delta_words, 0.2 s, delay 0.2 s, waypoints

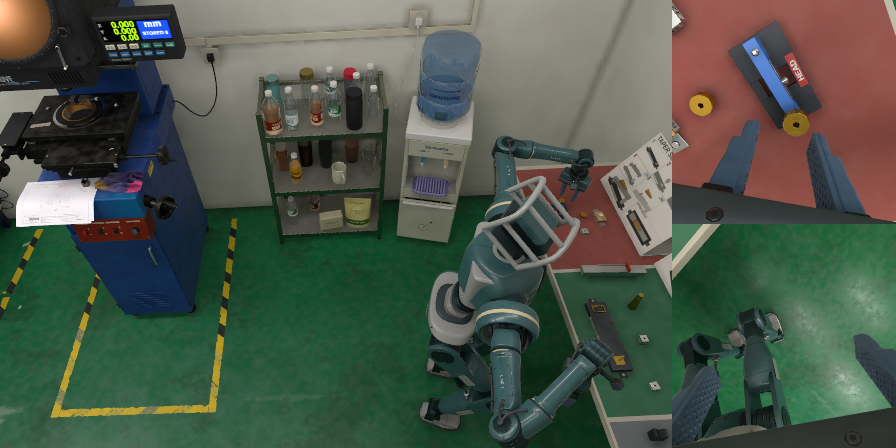R 628 1442 576, 0 100 1, -45 1 -90, 110. L 907 1571 1428, 1 100 1, -75 0 66, 40. Base. Camera 1654, -3 77 64, 100 3 0

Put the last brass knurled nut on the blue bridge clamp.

R right 1 L right 54 up 4 near 32 ccw 13 B500500500
